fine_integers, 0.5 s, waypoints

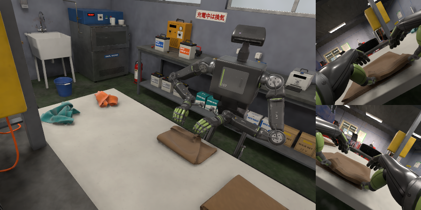R 372 -176 866, 67 23 -71, 72 3 69, 56, tips 14 12 125, 21 83 126, 4 82 125, -13 83 122, -28 85 109. L 388 -50 867, 63 -33 -70, -69 16 -70, 56, tips 15 -11 125, 21 -82 125, 4 -82 125, -13 -83 122, -28 -85 109. Base. Camera 1331 312 1549, -72 -51 -47, -61 79 8
37218,-17599,86631,17142,19461,9349,5563,1442,1177,12463,2135,8262,12557,422,8217,12524,-1258,8272,12188,-2809,8520,10949,38785,-5019,86716,-15523,21114,-9863,5589,1458,-1125,12466,2104,-8215,12542,380,-8212,12543,-1297,-8326,12192,-2782,-8527,10931,0,0,0

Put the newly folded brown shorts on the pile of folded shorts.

36729,-17589,87088,17714,19938,8778,6309,1542,777,12463,2135,8562,12557,422,8617,12524,-1258,8672,12188,-2731,8979,10934,38273,-4971,87173,-16008,21591,-9242,6382,1458,-725,12466,2104,-8615,12543,380,-8612,12543,-1295,-8534,12191,-2786,-8879,10930,82,-5,1
